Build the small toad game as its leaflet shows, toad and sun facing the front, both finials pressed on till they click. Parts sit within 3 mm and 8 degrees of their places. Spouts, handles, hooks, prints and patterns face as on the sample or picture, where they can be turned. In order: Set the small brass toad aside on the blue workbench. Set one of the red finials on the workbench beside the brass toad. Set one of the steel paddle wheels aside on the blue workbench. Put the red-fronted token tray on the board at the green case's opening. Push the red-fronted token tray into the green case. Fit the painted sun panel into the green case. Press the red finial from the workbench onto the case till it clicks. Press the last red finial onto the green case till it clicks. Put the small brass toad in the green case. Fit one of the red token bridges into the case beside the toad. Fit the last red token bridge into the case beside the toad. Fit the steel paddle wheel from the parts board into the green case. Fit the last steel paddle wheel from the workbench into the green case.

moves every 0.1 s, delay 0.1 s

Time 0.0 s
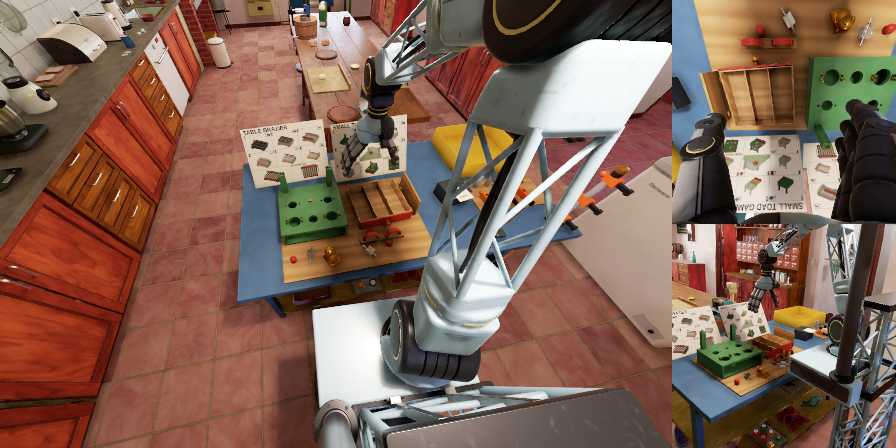C555 R534635409500600501401500486152t500408676i530590678m500590678r470590678e553508310

hold
B495500500
B482500500
B466500500
B453500500
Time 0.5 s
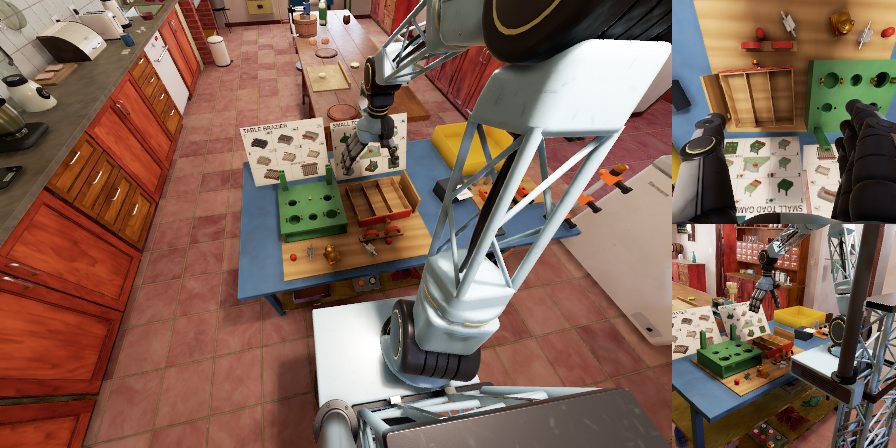C556 R535635409500600500401500486152t500408676i530590678m500590678r470590678e553508311

B447500501
B448500501
B458500500
B473500500
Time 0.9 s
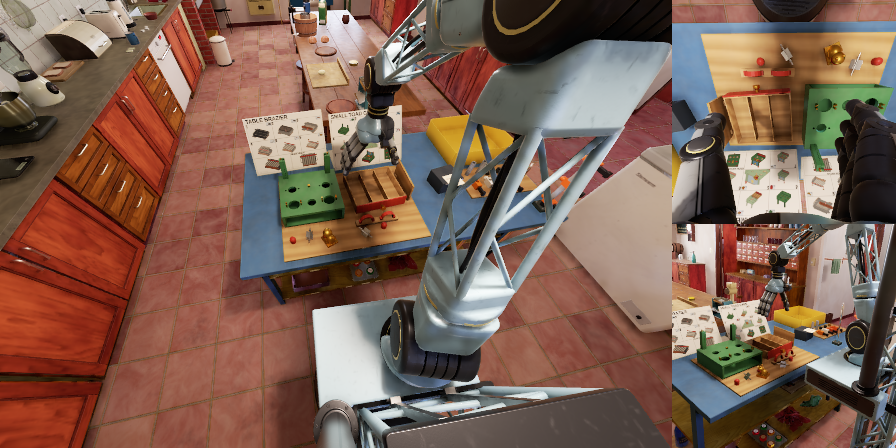C555 R534635409500600501401500486152t500408676i530590678m500590678r470590678e553508313

hold
hold
hold
hold
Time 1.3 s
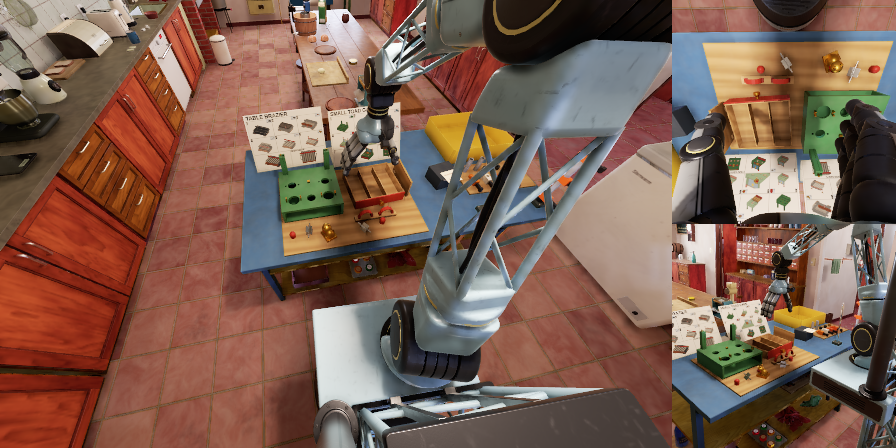C555 R535635409500600501401500486152t500408676i530590678m500590678r470590678e553508309

hold
hold
R495507497500499500500t500501500i500499500m500499500r500499500
R490514493500498500500t500504500i500496500m500496500r500496500
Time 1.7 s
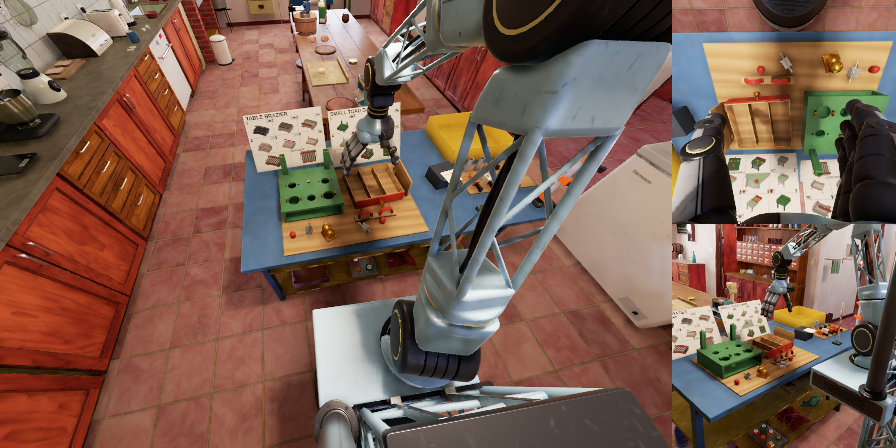C555 R534635409500600501401500486152t500408676i530590678m500590678r470590678e553508310

R482526488500496500500t500508500i500492500m500492500r500492500
R477534484500493500500t500510500i500490500m500490500r500490500
R471542480500490500500t500510499i500490499m500490499r500490499
R468545478500488500500t500509499i500490499m500490499r500490499
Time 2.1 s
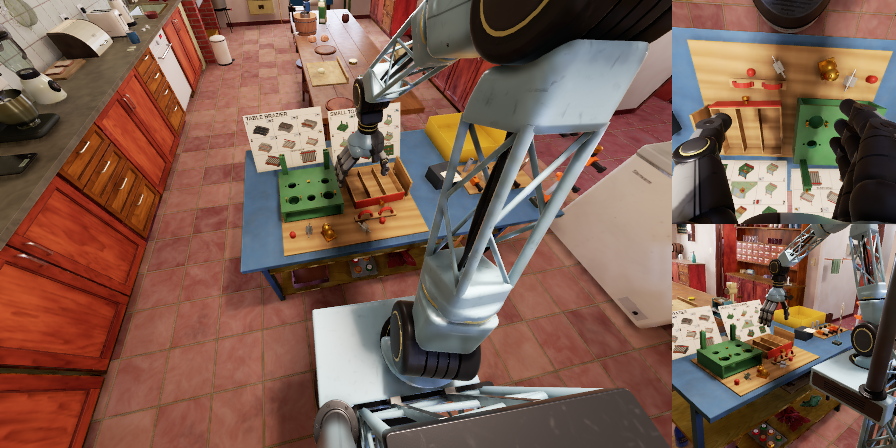C555 R527647404500600500402500479140t500417677i530580679m500580679r470580679e552509312

R467548477500487500500t500507500i500490500m500490500r500490500
R467548477500487500500t500506500i500490500m500490500r500490500
R467548476500487500500t500506500i500489500m500489500r500489500
R467547477500487500500t500507500i500488500m500488500r500488500
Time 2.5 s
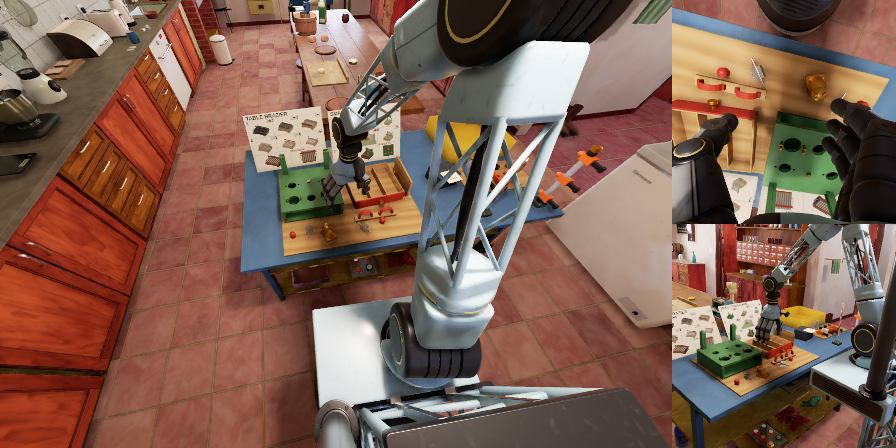C555 R513666395500600500408501462119t500425676i530568678m500568678r470568678e548513321

R468545479500488501500t500508499i500488500m500488500r500488500
R471540481500490501500t500509499i500488500m500488500r500488500
R478531484500493501500t500509500i500489500m500489500r500489500
R485522488500496500500t500509500i500489500m500489500r500489500
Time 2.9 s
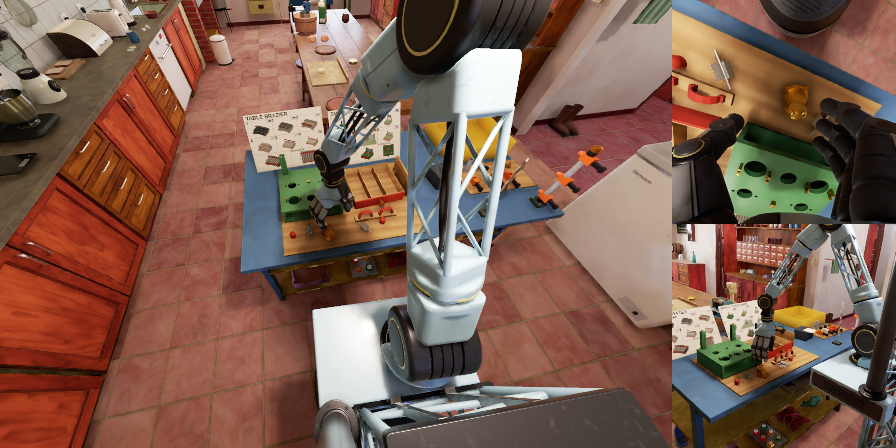C555 R500684386500600500415500448096t500434676i530554678m500554678r470554678e540519331

R491514493t500510500i500488500m500488500r500488500
R495509496500499500500t500511500i500489500m500489500r500489500
R497505498t500511500i500495500m500495500r500495500
R498503498t500510500i500496500m500496500r500496500
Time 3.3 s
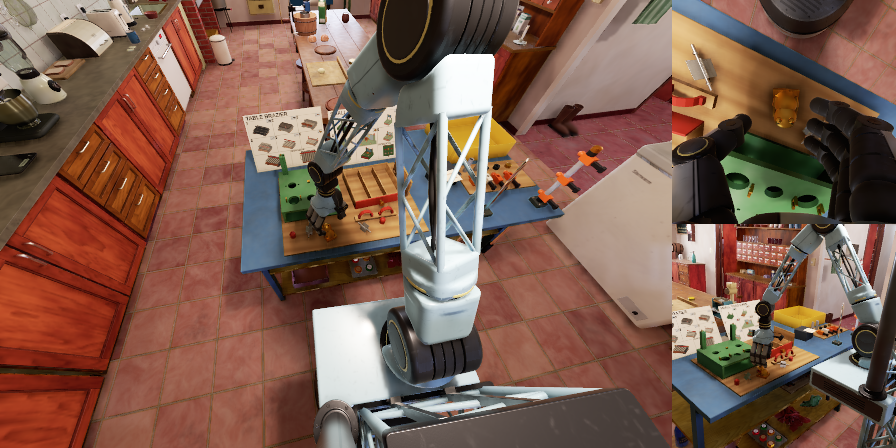C555 R497690383501600500416500445073t500445676i530541678m500541678r470541678e536522335

Rt500511500
Rt500502500i500499500m500499500r500499500
Rt500505499i500496499m500496499r500496499
Rt500501500i500499500m500499500r500499500
Rt500505500
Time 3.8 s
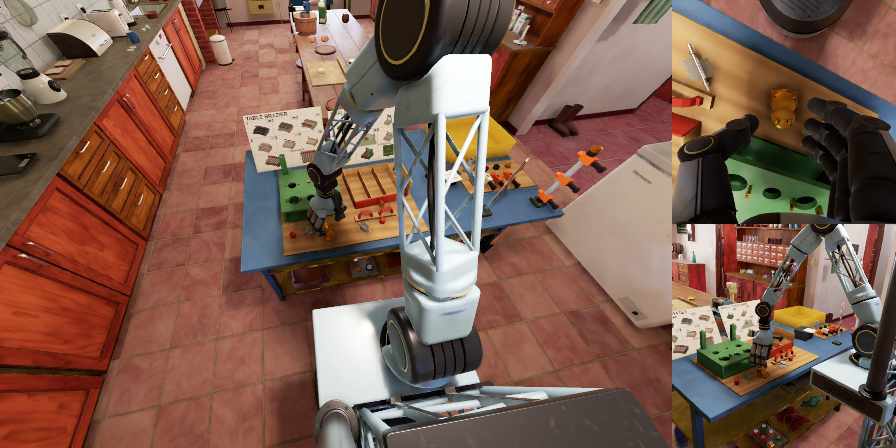C555 R496690383500600500416500445060t500454676i530537678m500537678r470537678e535523336

R500501500t500505500
R500506500i500498500m500498500r500498500
R500512500t500510498i500495499m500495499r500495499
R501517500t500501500i500501500m500501500r500501500
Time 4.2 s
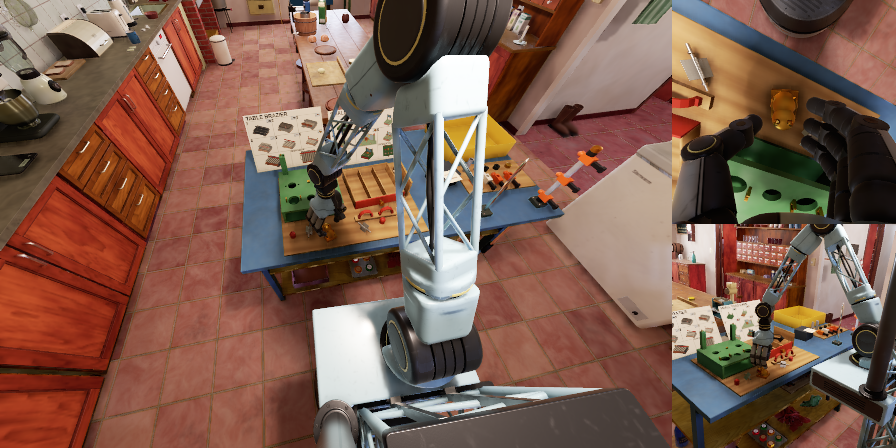C555 R496692383500600500416500445055t500459676i530537678m500537678r470537678e535523337

R501520499500500501500
R501521500t500497501
R500520500
R500518500
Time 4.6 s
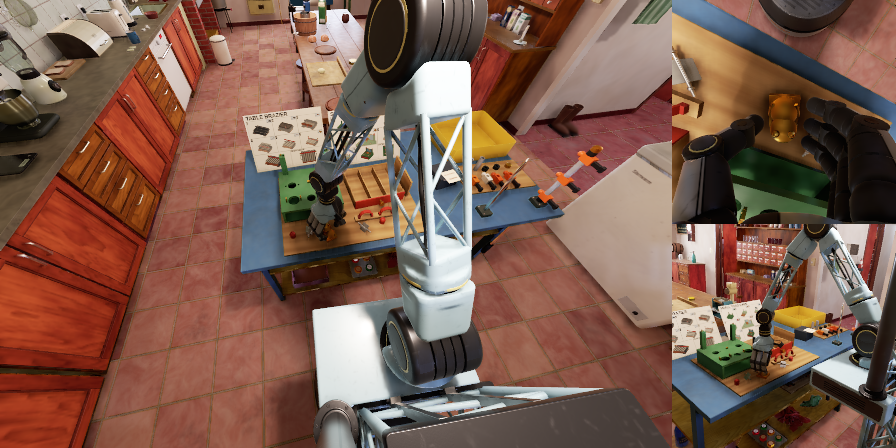C555 R497700383500600500416499445054t500460676i530538678m500538678r470538678e532527342

R500515499
R500509500
hold
R500500500
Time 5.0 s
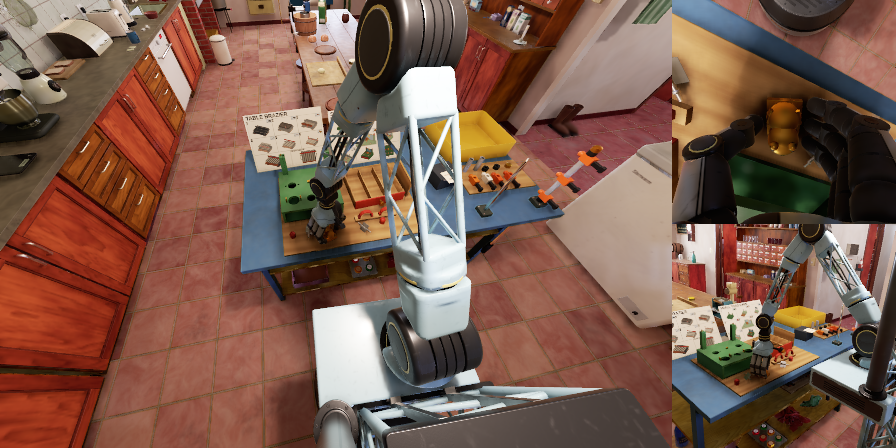C555 R496705383500600500416499445055t500460676i530538678m500538678r470538678e530531346

hold
Rt500502500i500499500m500499500r500499500
Rt500505500i500495500m500495500r500495500
hold
Rt500505500i500495500m500495500r500495500
